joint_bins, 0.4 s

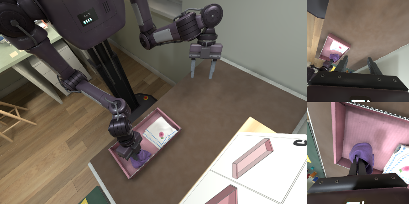R joints -2 -1 -12 93 48 -70 125, 480 -231 63, 29 -17 -94, -29 92 -25, 4. L joints 11 -3 -2 114 49 -115 82, 493 178 273, 27 -38 -88, 84 54 2, 60. Torso joints 825. Base. Camera 696 -196 736, -46 28 -84, 68 72 -14

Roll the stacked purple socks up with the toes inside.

134 150 106 148 158 101 122 0 128 128 128 128 128 128 128 138 128 128 128 128
